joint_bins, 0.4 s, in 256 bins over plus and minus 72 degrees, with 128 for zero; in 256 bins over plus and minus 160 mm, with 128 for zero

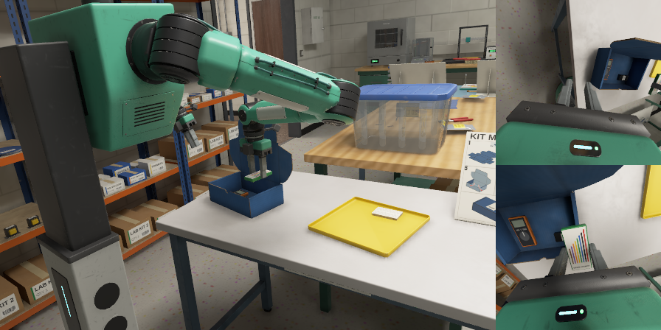R joints 64 28 -93 105 63 -82 86, 483 -66 152, 0 -1 -100, -11 -99 1, 43. L joints 75 66 -100 104 91 -49 27, 543 322 197, 13 -36 -93, -14 -93 34, 26. Torso joints 824. Base. Camera -438 -880 590, 70 65 -31, 66 -75 -9

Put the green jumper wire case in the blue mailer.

125 103 128 99 126 131 128 77 128 128 128 128 128 128 128 59 128 128 128 128
